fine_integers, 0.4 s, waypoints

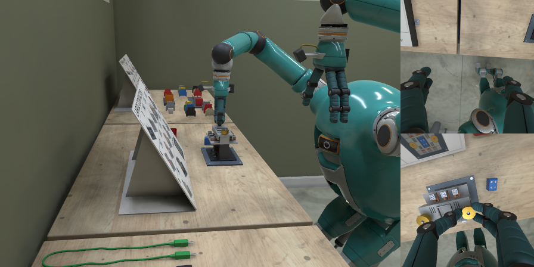R 519 -101 124, -1 0 -100, -19 -98 1, 16, tips 0 -16 145, 12 16 146, -12 17 146. L 374 316 274, 0 0 -100, 0 -100 0, 126, tips 0 75 145, 12 -74 147, -12 -74 147. Base. Camera 761 980 443, -15 -94 -32, -99 15 3
51939,-10077,12397,31230,-3006,-142,1587,0,-1646,14526,1152,1619,14623,-1151,1684,14632,37436,31562,27439,-31397,-19,-11,12610,0,7514,14544,1152,-7407,14654,-1152,-7407,14654,0,0,0

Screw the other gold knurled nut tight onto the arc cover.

51826,-10111,12465,31316,1682,-138,2229,0,-2073,14574,1152,1994,14642,-1151,2058,14647,37441,31543,27491,-31428,-17,-28,12610,0,7515,14544,1152,-7407,14654,-1152,-7407,14654,-40,-1,-1
